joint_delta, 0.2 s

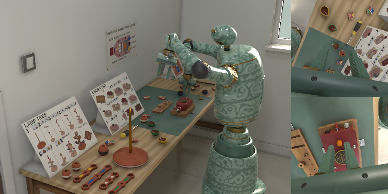R joints 109 27 -106 130 113 -91 55, 353 -79 112, 1 0 -100, -96 26 -1, 21. L joints 143 60 -99 111 155 -138 12, 456 333 375, 20 18 -96, 98 -1 20, 43. Torso joints 246. Base. Camera 117 2371 1079, 20 -91 -38, -98 -21 1

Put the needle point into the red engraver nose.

R542540513514550484468500 L474476499512468567564497
